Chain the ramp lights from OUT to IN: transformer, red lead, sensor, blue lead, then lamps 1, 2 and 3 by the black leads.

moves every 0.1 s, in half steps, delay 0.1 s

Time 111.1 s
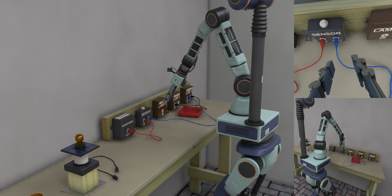C515 R523633731453587515530500595041e586511666

R451510400500464500500e499498483
R450510398499462502500
R448510397497462501500
R449510399498464499500
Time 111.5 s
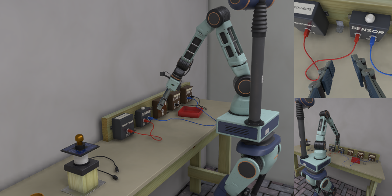C515 R513635712451587504507500600041e586510664

R451512400500464500500
R451512400499462502500
R449512399497460501500
R449512399498462499500e467514481
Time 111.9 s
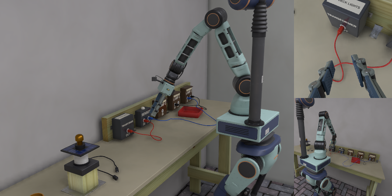C515 R502637690452587490478500598041e582511661

R452512399500462500500e465516477
R453512400499462502500e465518480
R451512400499460502500
R452512402499460502500
